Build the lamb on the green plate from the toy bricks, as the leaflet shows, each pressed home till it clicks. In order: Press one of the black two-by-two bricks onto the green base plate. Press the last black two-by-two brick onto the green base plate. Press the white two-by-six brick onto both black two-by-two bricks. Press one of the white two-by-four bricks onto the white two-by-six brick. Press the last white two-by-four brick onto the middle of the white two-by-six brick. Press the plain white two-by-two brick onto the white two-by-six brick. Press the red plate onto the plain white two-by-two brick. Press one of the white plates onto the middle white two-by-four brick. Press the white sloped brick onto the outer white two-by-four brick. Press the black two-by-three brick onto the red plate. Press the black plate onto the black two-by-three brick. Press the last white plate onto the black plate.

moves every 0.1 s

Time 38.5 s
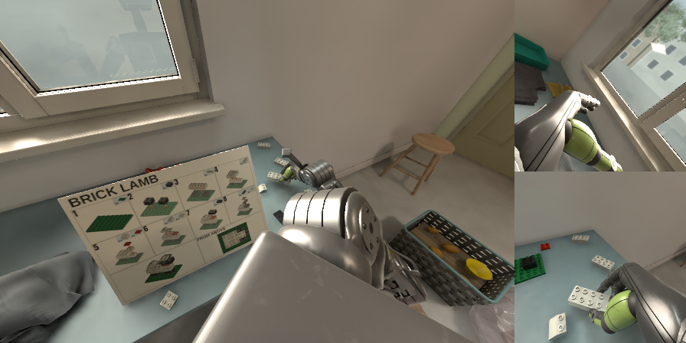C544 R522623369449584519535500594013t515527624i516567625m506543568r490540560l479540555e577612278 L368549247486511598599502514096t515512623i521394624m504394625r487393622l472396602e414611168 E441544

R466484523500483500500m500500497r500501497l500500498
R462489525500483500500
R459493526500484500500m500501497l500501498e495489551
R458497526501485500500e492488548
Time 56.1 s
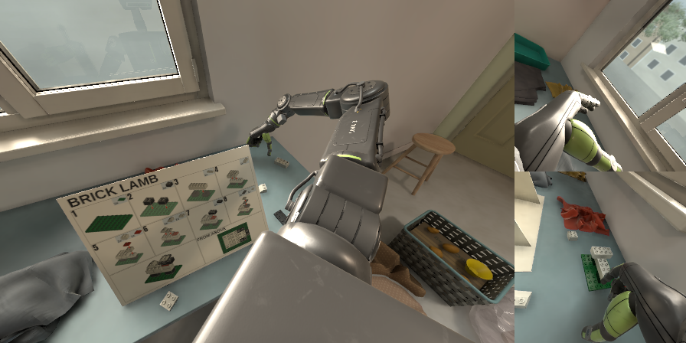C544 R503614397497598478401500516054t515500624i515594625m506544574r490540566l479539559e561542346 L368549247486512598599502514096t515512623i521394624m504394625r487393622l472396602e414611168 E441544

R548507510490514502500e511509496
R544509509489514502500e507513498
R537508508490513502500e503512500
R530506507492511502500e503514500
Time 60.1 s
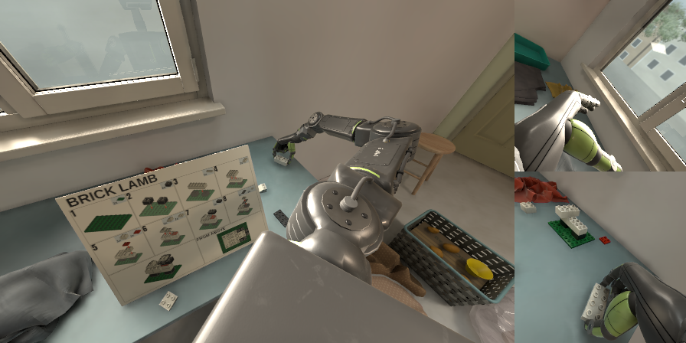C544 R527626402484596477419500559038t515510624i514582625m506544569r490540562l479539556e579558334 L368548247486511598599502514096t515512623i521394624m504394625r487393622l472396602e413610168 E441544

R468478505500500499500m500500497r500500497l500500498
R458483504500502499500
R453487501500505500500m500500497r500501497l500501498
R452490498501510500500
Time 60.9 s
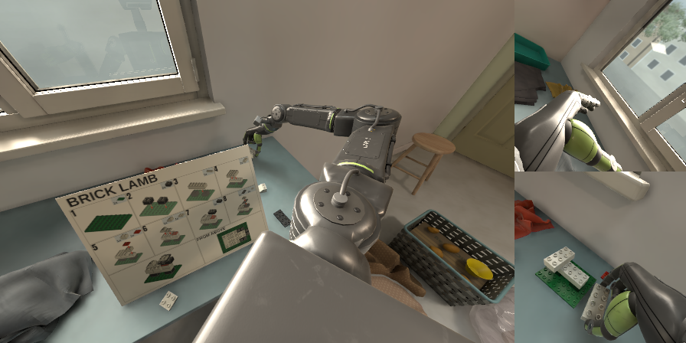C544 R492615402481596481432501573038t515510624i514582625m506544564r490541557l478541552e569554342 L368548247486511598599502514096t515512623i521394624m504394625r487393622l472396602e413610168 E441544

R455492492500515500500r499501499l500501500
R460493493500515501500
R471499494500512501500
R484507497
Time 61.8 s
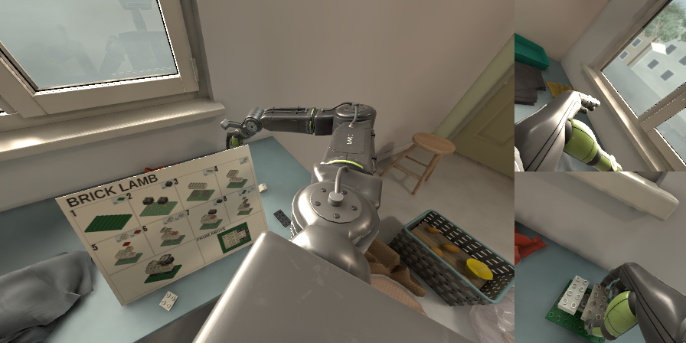C544 R471616399476596486451500587038t515510624i514582625m506545563r490542556l478542551e560555348 L368548247486511598599502514096t515512623i521394624m504394625r487393622l472396602e413610168 E441544

R498499499
R496500498
R495501497
R495501497500500501500
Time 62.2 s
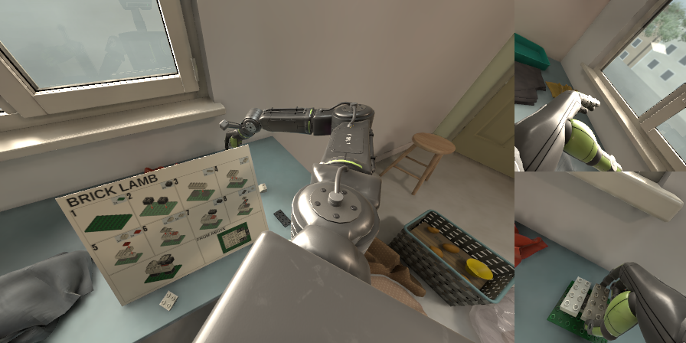C544 R469616399476596486451500587038t515510624i514582625m506545563r490542556l478542551e559555348 L368548247486512598599502514096t515512623i521394624m504394625r487393622l472396602e413610168 E441544

R495501498
R497501498
R499502499
hold
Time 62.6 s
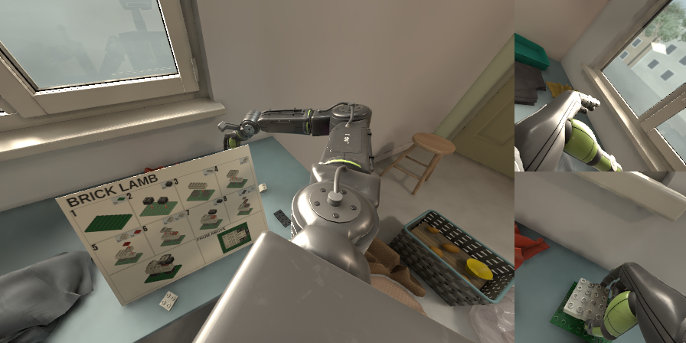C544 R468617398475596486451500587038t515510624i514582625m506545563r490542556l478542551e558555349 L368548247486512598599502514096t515512623i521394624m504394625r487393622l472396602e413610168 E441544

R500500500
R500500499
R500501499
hold
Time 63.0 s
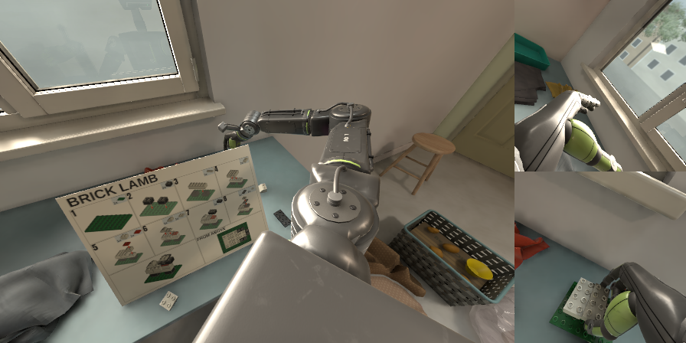C544 R468618399475596486451500587038t515510624i514582625m506545563r490542556l478542551e558555349 L368548247486512598599502514096t515512623i521394624m504394625r487393622l472396602e413610168 E441544

R500501498t502539491r500501500
hold
hold
hold
R500504499
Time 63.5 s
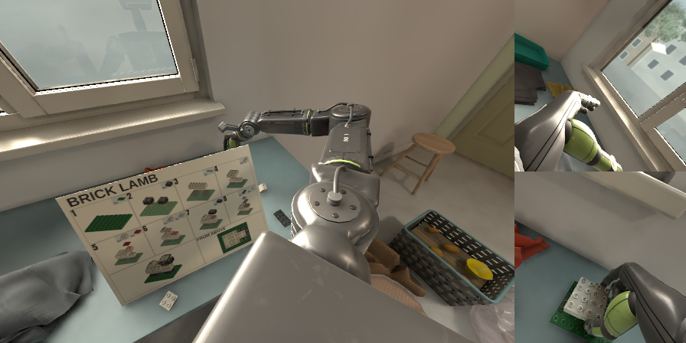C544 R468618399475596486451500587038t515510624i514582625m506545563r490543556l478542551e558555349 L368548247486512598599502514096t515512623i521394624m504394625r487393622l472396602e413610168 E441544

R500507499
R501510499
R501513499
R500512499
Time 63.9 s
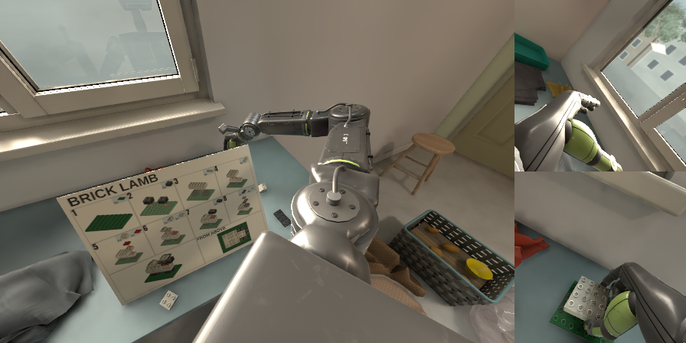C544 R468619399474596487451499587038t515510624i514582625m506545563r490543556l478542551e557555350 L368548247486511598599502514096t515512623i521394624m504394625r487393622l472396602e413610168 E441544

hold
R500506499
R500500499
R500500499
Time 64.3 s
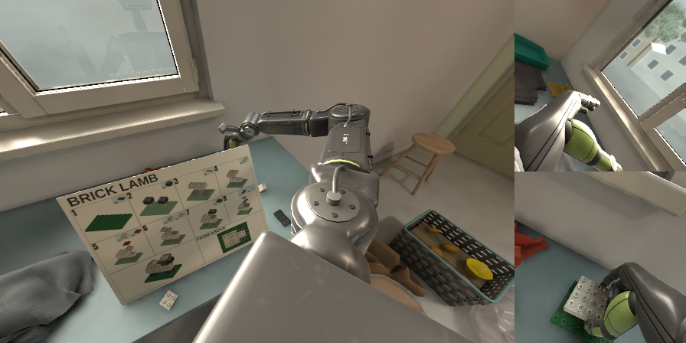C544 R468619399475596486451500587038t515510624i514582625m506545563r490543556l478542551e557555349 L368548247486511598599502514096t515512623i521394624m504394625r487393622l472396602e413610168 E441544

R500500499
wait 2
R500499499t501520498i502480498
Rt500501500i500500501
R500498499t500498500i500502500
R500497499t500496500i500504500
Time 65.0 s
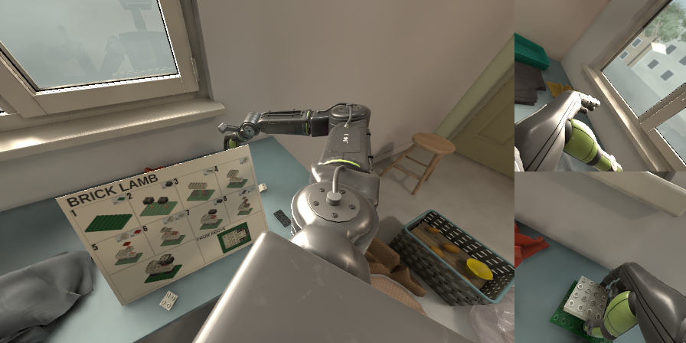C544 R468619398475596486451500587041t515508625i514584626m506545563r490543556l478542551e557555349 L368548247486512598599502514096t515512623i521394624m504394625r487393622l472396602e413610168 E441544

R498490498t500491499i500508499m500499503r500499502l500499501
R494482496t500493500m500500506r500498504l501498505
R485476493t500497500i501503500m500500506r500499503l500499503
R475474489t500501500m500500506r500499507l501498504
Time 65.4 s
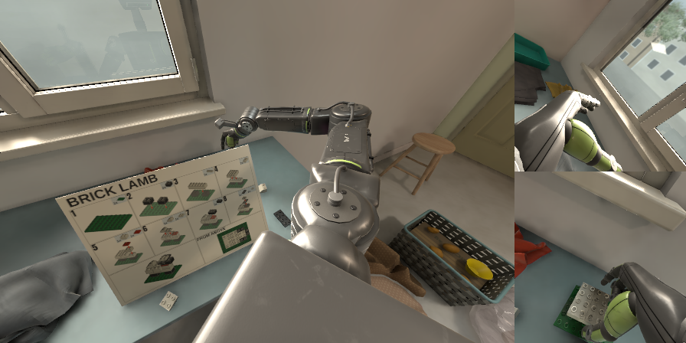C544 R465613397475596486451500587052t515501624i514591625m506544568r490541560l478540555e557555349 L368548247486512598599502514096t515512623i521394624m504394625r487393622l472396602e413610168 E441544

R463479486m500499505r500499505l501498503
R456488484499500501500m500499504r500499505l501499503
R455502483497498505500t500501500e471500510
R460514482495495510500l500500502e478503507
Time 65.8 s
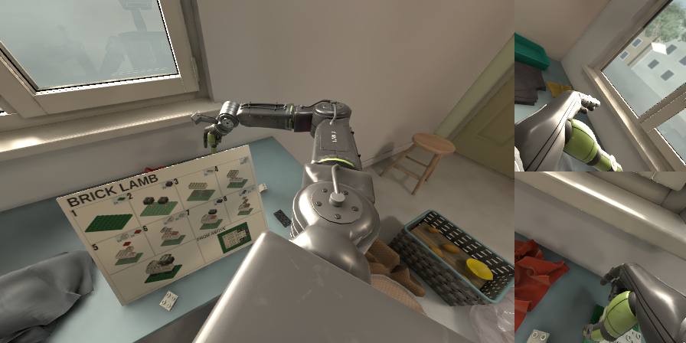C544 R450607392474595485451500587049t515503624i515591625m506543573r490540565l479539558e546555354 L368548247486512598599502514096t515512623i521394624m504394625r487393622l472396602e414610168 E441544

R473522476492494512500m500500501e490505503
R487525468491494513500
R501516464493495511500
R510508464495496508500
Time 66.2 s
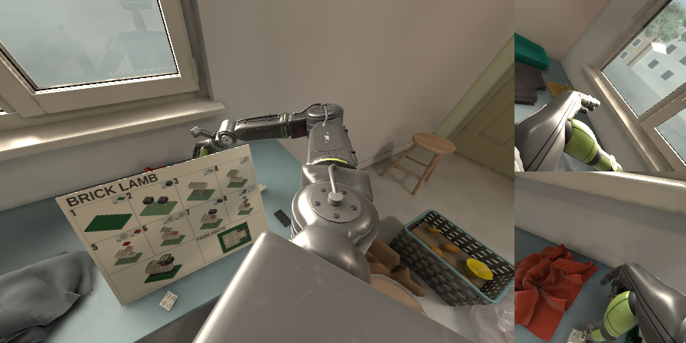C544 R440617378459586470443501582049t515503624i515591625m506543574r490540566l478539559e545557353 L368548247486512598599502514096t515512623i521394624m504394625r487393622l472396602e413610168 E441544

R510504471
R507504479
R503502489
hold
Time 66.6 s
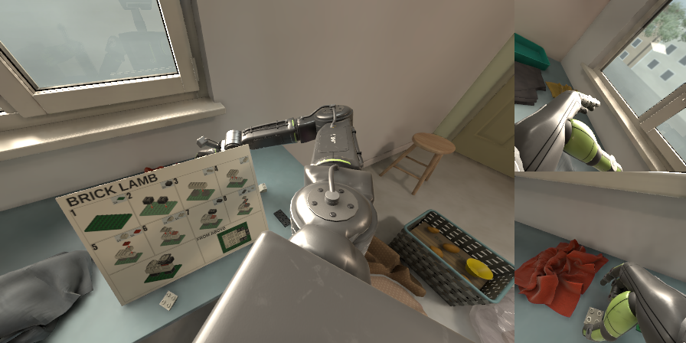C544 R442619369456584468441500581049t515503624i515591625m506543574r490540566l478539559e550557352 L368548247486512598599502514096t515512623i521394624m504394625r487393622l472396602e413610168 E441544

hold
hold
R500499499500500501500
hold
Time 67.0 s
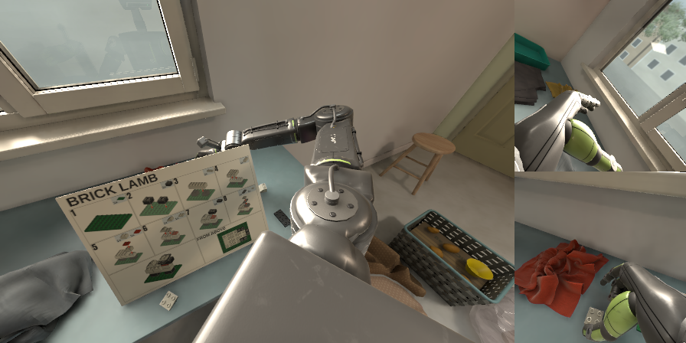C544 R442619369456584468441500581049t515503624i515591625m506543574r490540566l478539559e550557352 L368548247486512598599502514096t515512623i521394624m504394625r487393622l472396602e413610168 E441544

hold
Re501504499
hold
Re502508498 Le500500500
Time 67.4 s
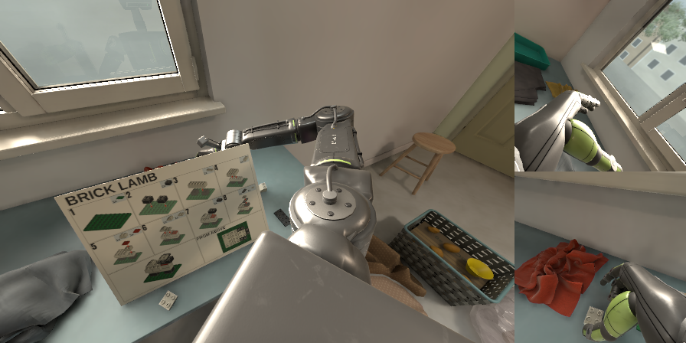C544 R442618369456584468441500581049t515503624i515591625m506543574r490540566l478539559e550558352 L368547247486512598599502514096t515512623i521394624m504394625r487393622l472396602e413610168 E441544

hold
Re501508498
R500498499500500500500
Re501508498
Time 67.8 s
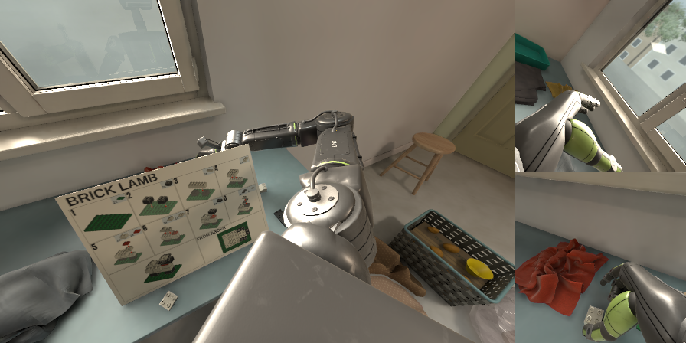C544 R442619369456584468441500581049t515503624i515591625m506543574r490540566l478539559e551561351 L368548247486512598599502514096t515512623i521394624m504394625r487393622l472396602e413610168 E441544

Re501510498
Re503512497
hold
Re501509498
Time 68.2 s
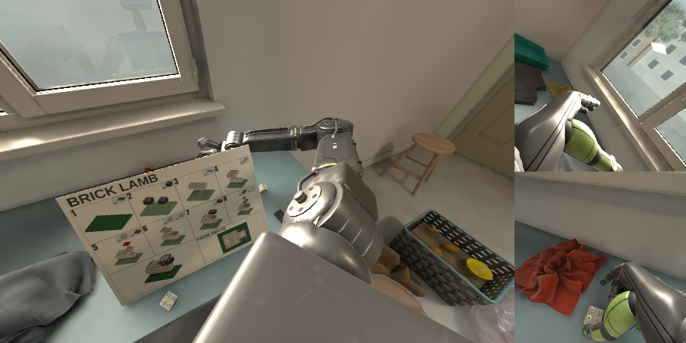C544 R442619369456584468441500581049t515503624i515591625m506543574r490540566l478539559e552566350 L368548247486512598599502514096t515512623i521394624m504394625r487393622l472396602e413610168 E441544

Re501514497
Re502516496
Re500516496
Re501520494
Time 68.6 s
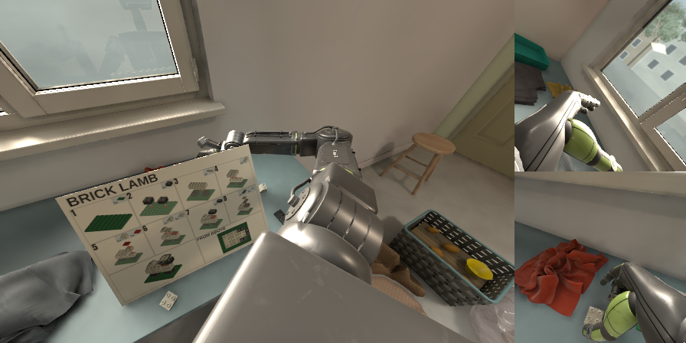C544 R442619369456584468441500581049t515503624i515591625m506543574r490540566l478539559e553572349 L368548247486512598599502514096t515512623i521394624m504394625r487393622l472396602e413610168 E441544

Re500522493
Re499525492
R500498500e497529490
Re495532488
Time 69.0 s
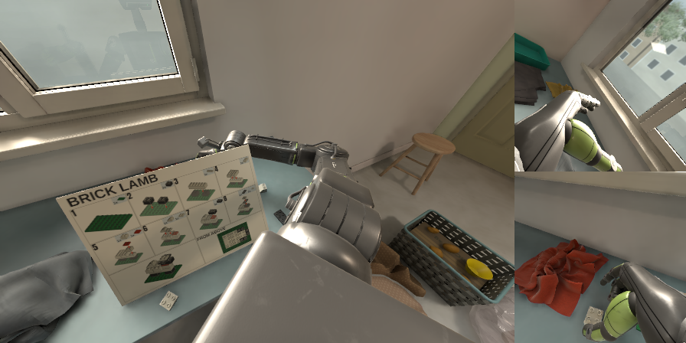C544 R442619369456584468441500581049t515503624i515591625m506543574r490540566l478539559e552583345 L368548247486512598599502514096t515512623i521394624m504394625r487393622l472396602e413610168 E441544

Re493534486
Re492528488
R500499499
hold
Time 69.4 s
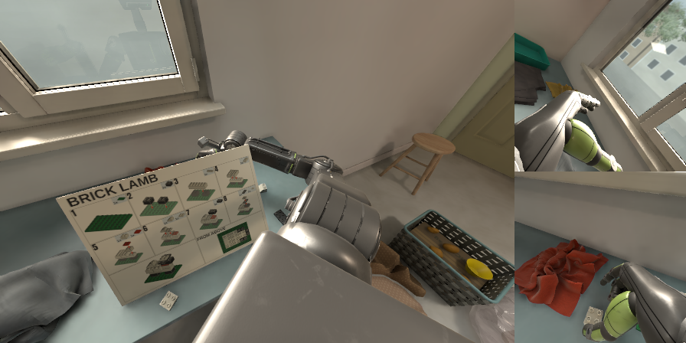C544 R442619369456584467441500581049t515503624i515591625m506543574r490540566l478539559e550593341 L368548247486512598599502514096t515512623i521394624m504394625r487393622l472396602e413610168 E441544

hold
R501500498t500502500i500498500
R504505495t500513500i500487500
R506511491
R505516492t500511500i500489500
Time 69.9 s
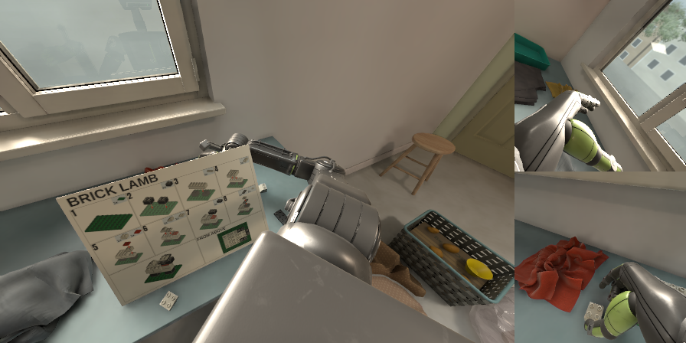C544 R444622367456584468441500581034t515513624i515580625m506543574r490540566l478539559e552594340 L368548247486512598599502514096t515512623i521394624m504394625r487393622l472396602e413610168 E441544

R502519495t501508499i501492499m500500499r500500499l501501499
R501518498t500501500i500498500m500501500r501500500l501500500
R500514499500499500500t500503500i500494500r501500500
R500507500t501515498i501484497m500500498r500500498l500500498
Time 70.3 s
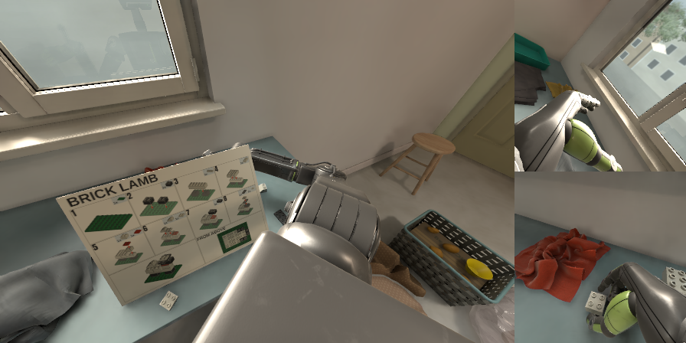C544 R444630366457584467440500580026t515518624i515574625m506544574r491540566l479539559e552597337 L368548247486512598599502514096t515512623i521394624m504394625r487393622l472396602e413610168 E441544

Rt500500501i500502500m500499500r499500500l500500501
Rt500496501m500500501l500500501
Rt499493500i499510501
Rt500505500i500497501
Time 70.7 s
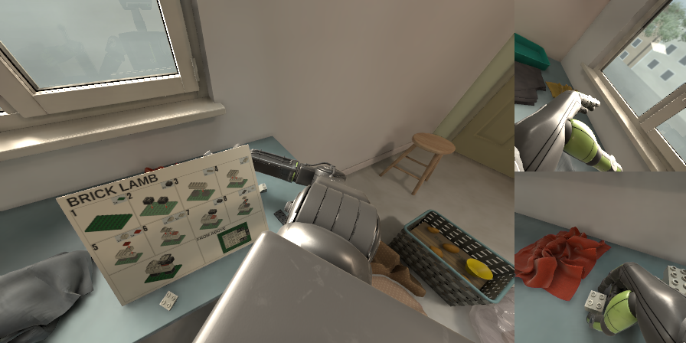C544 R444630366457584467440500580026t515519625i515576625m506544574r490540566l479539560e552597337 L368548247486512598599502514096t515512623i521394624m504394625r487393622l472396602e413610168 E441544

R500499499i500496500
Ri500495500
Rt500505500i500494500
Rt500505500
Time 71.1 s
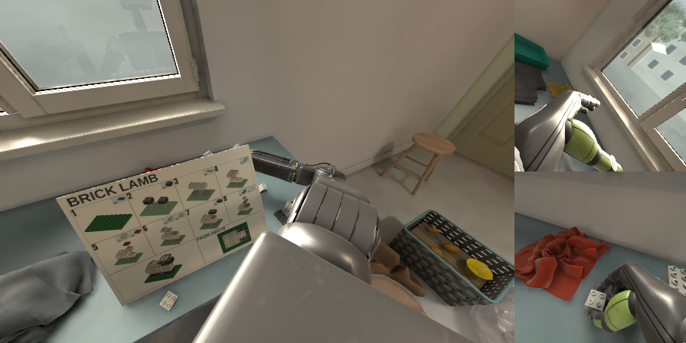C544 R444630366457584467440500580017t515526625i515571626m506544574r490540566l479539560e552597337 L368548247486512598599502514096t515512623i521394624m504394625r487393622l472396602e413610168 E441544

Rt500501500i500499500
Rt501514496i502487496m500500498r500500499l500500499
Rt503527490i504474490m500500497r500500497l500500497
R500497500t504536484i506465484m500500497l501500497
